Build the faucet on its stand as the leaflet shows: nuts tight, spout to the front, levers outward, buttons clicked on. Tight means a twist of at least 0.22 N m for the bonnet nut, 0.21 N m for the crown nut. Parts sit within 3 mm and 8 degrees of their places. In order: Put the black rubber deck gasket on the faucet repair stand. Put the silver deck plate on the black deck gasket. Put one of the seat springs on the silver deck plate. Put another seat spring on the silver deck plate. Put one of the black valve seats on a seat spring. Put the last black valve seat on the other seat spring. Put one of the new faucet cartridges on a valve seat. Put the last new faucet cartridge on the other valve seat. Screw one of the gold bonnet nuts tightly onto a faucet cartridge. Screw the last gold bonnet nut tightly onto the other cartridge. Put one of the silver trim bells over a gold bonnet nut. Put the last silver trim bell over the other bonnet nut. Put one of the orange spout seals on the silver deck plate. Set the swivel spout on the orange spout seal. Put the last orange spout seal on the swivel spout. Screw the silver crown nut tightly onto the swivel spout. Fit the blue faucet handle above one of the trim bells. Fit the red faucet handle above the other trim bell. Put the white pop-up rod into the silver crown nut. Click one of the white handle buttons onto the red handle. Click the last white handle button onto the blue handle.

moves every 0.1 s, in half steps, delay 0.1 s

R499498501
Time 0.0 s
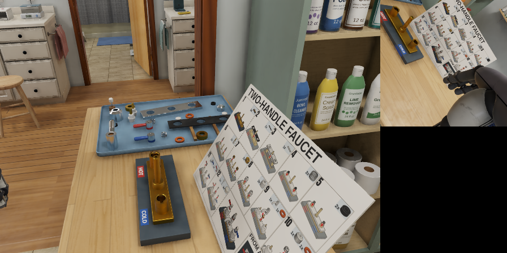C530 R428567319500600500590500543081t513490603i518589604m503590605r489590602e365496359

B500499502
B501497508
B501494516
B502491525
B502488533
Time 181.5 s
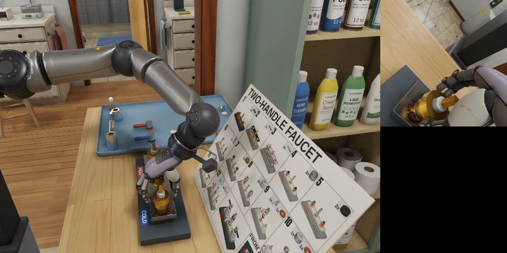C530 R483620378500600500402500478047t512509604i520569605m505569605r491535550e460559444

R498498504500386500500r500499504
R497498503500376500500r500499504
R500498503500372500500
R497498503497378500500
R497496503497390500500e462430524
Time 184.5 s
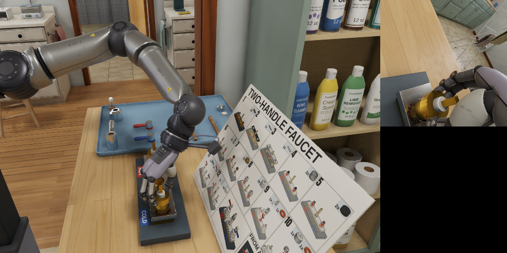C530 R483620379500600500422500438028t507519604i521560605m505560605r491536547e456551451

Rt513526491i497486496m499488496
hold
Rt513526491
R500498500500504500500
R499498499500516500500t513528490i498485496
R499498499500528500500
R500498497500540500500t514530489i497483495m500487495
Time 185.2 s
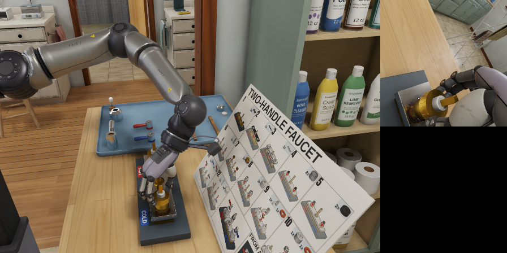C530 R483620379500600500419500441028t509519604i521561605m504560605r491536547e457553449

R502498496500542500500
R502498496501534499500
Rt515528489m500490496
hold
R500498494499504499500
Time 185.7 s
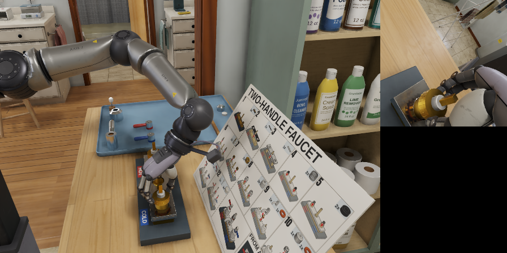C530 R483620379500600501409500459027t509520604i519561605m505558604r491536547e458556446

Rt515531488i499481495m500489497
Rt515532486m500489496
Ri498480494
Rt512524492i498485496m500492497
R502498490t504508498i499495499m500497499
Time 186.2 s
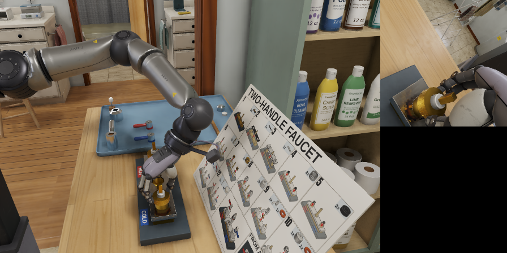C530 R482620380500600500409500459026t509521604i519562605m505558604r491536547e458556446

R502498490499502499500t500499500i500501500m500501500
R502498490499504499500t500498500i500502500m500502500
Rt502497500i500503500m500503500
Rt502497500i500504500m500503500
R497498500500498500500t504491500i500508500m500509500r500499504
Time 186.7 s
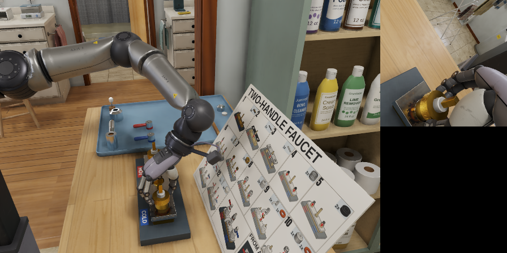C530 R483620378500600500408500461036t508515604i519565605m504562605r491536547e459557446

R497498503500476500500t505491500i501505500m501510500r500498505
R496498504500452500500t503495501i501501500m501507501r500498506e486462526
R497498506500432500500t502500501m501501501r500499504
R497498506500428500500m500498500r500500503
R497498503500444500500r500500502
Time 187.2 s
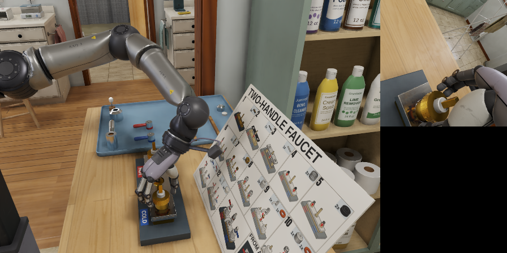C530 R483620378500600500422500437047t512509605i520569605m505570606r491534554e456551450

hold
hold
hold
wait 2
Rt500504500i500496500m500496500
Rt500512500i500488500m500488500
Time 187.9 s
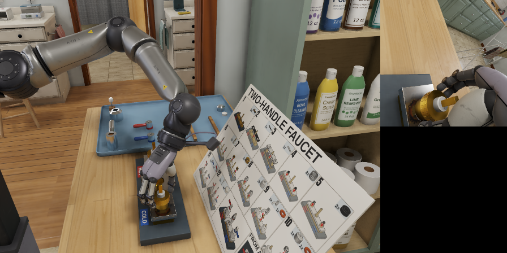C530 R483620378500600500432500426043t513511605i520567605m505567605r491534555e455548452

hold
Rt500505499i499497500m500498500
Rt502518495i498491498m500494498r500500499
R499498501500502500500t504535486i498483495m500486494r500500497
Rt505541480i498478492m499481491
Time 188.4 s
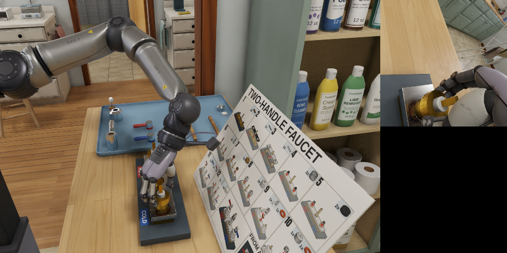C530 R483620379500600500432500426030t513519604i520562606m505561605r491534554e455548452

R497496500499504499500
R497496500499512499500t506542479i497474491m499478491r500500498
R497496500500522500500r500500498
R497496500500532500500t506540480i496475492m501480492r500500498
R499496499500540500500t506538483i495478493m502483494r500500498
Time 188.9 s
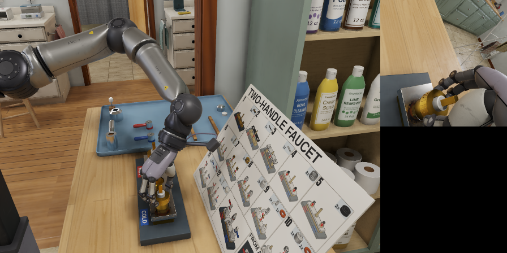C530 R483620379500600500426500433028t511519604i523560605m503559604r491534550e456550451

R499498501500546500500t506533487i495482495m501486495r500501498
R499498501500548500500t507527491i496485496m500488496r500501498
R497498503500548500500t509522494i497488497m499490497r500501498
R497498503500542500500t510517496i498490498m500491498
R497498503500530500500t512516497i498491498m500492498r500501499
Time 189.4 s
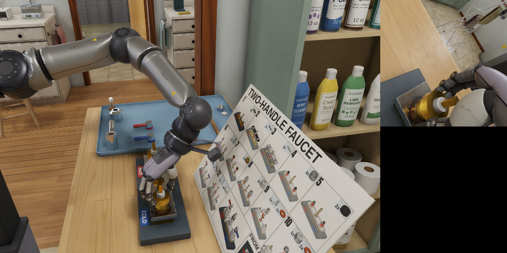C530 R483620379500600500409500458029t506519604i521560606m505560605r491535548e458555447

R499498501500518500500t513516496
Rt513518495i497489497m500492497
Rt513524493i497485496m499490496
Rt513532488i497480494m499486495
Rt513540480i497475491m499482492
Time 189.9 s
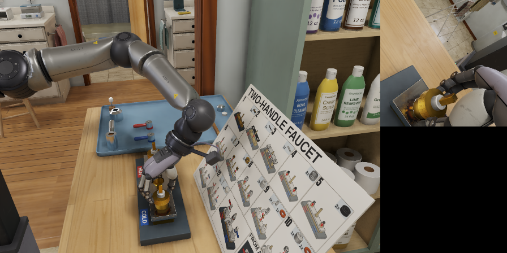C530 R483620379500600500406500465027t508520604i520561606m505558604r491536547e459557445

Rt511532487i498480494m500486495
Rt504511498i499493499m500496499
R500496494499502499500t500498500i500501500m500501500
Rt501497500i499502500m500503500
R499498496t501496500i500504500m500504500
R499498499500502500500t502496500i500504500m500504500
R497498500501498499500t504492500i500506500m500508500r500499504
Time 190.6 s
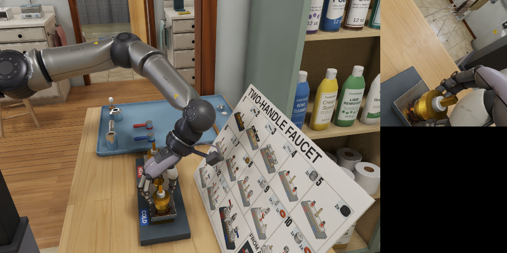C530 R483620378500600499406500466035t507516604i520564606m505562605r491536547e459557445

R496498501500480500500t504494500
R497498503500460500500i500502499m501504500r500499504
R497498503500444500500t502499500r500499504
R497498503500440500500r500499504
R497498503500454500500
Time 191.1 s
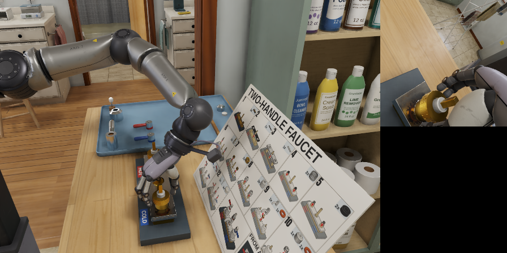C530 R483620378500600500416500445046t512510604i520569605m506569605r491534553e457553449

R499498501500472500500r500500502
hold
hold
hold
hold
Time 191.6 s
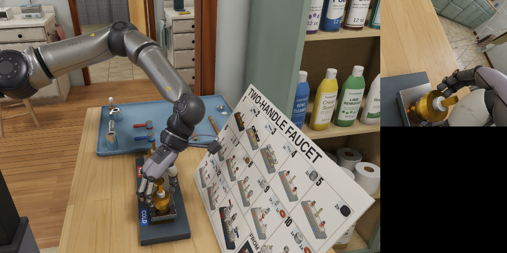C530 R483620378500600500424500435046t512510604i520569605m506569605r491534555e456551451

R496498501t501509500i500491500m500492500
Rt501513500i500488500m500488500
Ri500488500m500488500
Rt500505500i500498500m500498500
Rt501515496i499494498m499495497r500500499
R499500501500502500500t503532489i498486496m499487494r500500497
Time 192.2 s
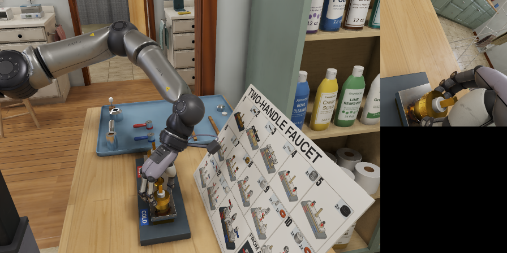C530 R483620378500600500424500435033t513516605i521561605m506561606r491534555e456551451

Rt505542480i497479493m499480491
R497498500500504500500i497478493
R497498500500512500500t507541480i497475492m499478491r500500498
R497498497500522500500r500500498
R497498497500534500500t507541479r500500498
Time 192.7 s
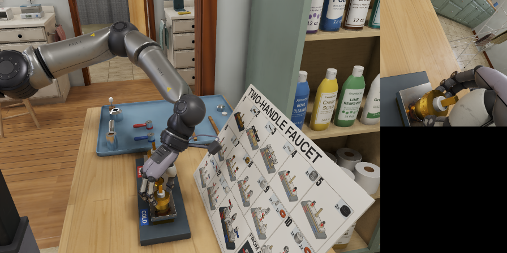C530 R483620379500600500422500438029t511519604i521560605m504560605r491534552e456552450

R500498497500542500500
R499498496499544499500t510542478i495478492r500501498
R500498494500542500500
R499498496500530500500
R499498496500518500500t515542479i496477492r500501498
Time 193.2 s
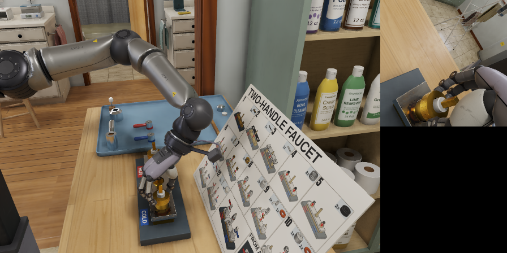C530 R483620378500600500408500461027t504520603i520559605m503559605r491535549e459557445

hold
Rt518542478i497477491
hold
hold
R499498496499514499500t520542478
R499498493499524499500
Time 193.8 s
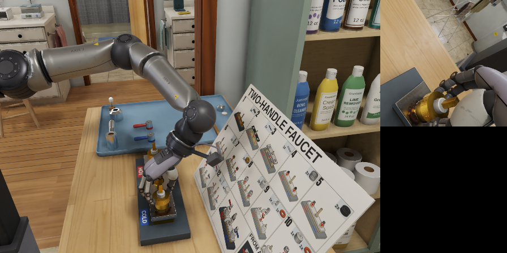C530 R483620378499600500407500464027t504519603i520559605m503559605r491536547e459558445

R499498493499524499500
Rt521543477i496476491
hold
hold
Rt513544477i499477492
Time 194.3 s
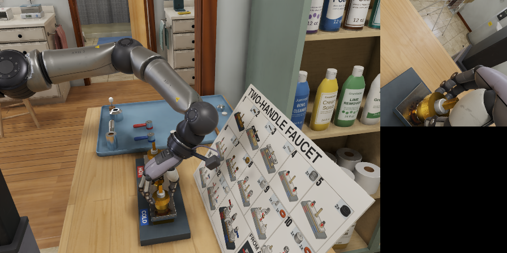C530 R483620377500600499404500473027t517519604i517558605m502560605r491536547e460560442

Rt497530484i501480492m502477489
R509496510t495506498i501484494m501481492
R508498503t493493507i501493498m501490496r500500501
R506498497500500500500t492474514i502510503m502505501r500499504
R504496496t490460514i502522502m502517501r500500506
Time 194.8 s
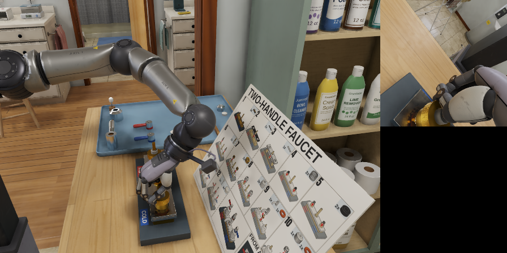C530 R481620375500600499403499475000t525553590i518548603m504553604r491536548e460561442

R503490494t489456513i502523502m501519501r500498507
R500472500t488462507i501515501m501515501r500499504
R498454504501498499500t487469501m501506500r500499504
R497438503t493486499i500501500m500501500
R497434500t499499500m500499500r500500501
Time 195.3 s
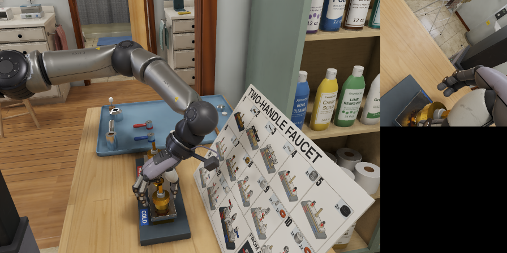C530 R483616375499600499403499475055t511503604i520571606m506572605r491534555e460560442

R497450500501500499500t502506501
R499470501
hold
hold
hold
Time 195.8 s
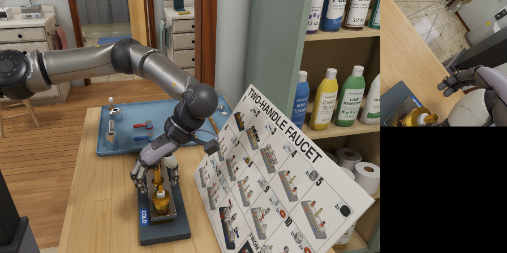C530 R482608375500600500403500474051t512507605i520571605m505571605r491534556e460560442

hold
hold
R496472504t500495500i500505500m500505500
R491446514500498500500i500506500m500506500
R480426543500494500500
R467428579500488500500
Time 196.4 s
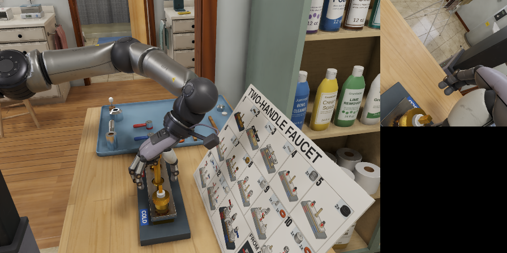C530 R482603376500600500404500474060t512503605i520576606m505576605r491534556e459558445

R454454612500482500500
R443486636500478500500
R438514649499476501500
R436528653499476501500
R436534653499476501500
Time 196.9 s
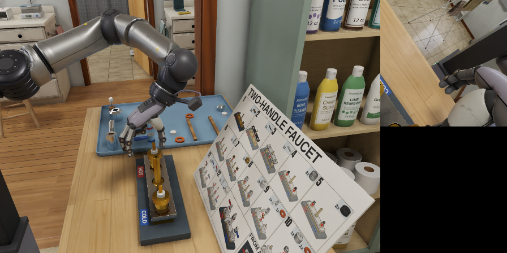C530 R472599400501600500408501461062t512502605i520577606m505577605r491534556e445544467

R436536653500476503500
R435536651501476501500
R435536651501476501500
R435534651501478501500
R435534651500478500500
